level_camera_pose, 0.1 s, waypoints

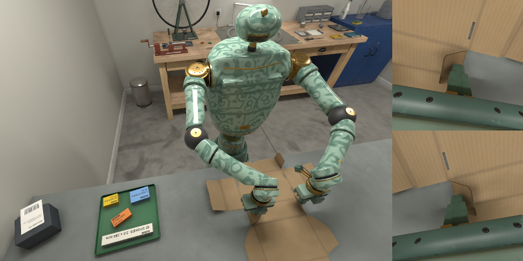R 211 774 290, -1 100 1, 99 1 15, 0. L 428 774 327, 2 100 0, 98 -2 18, 0. Base. Camera 824, -2 72 70, 100 3 0
R553694322499600501599501515000 L607693332502600500598498518000 B500500500

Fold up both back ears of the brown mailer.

R557698323498600501599502516000 L603698331501600500598499518000
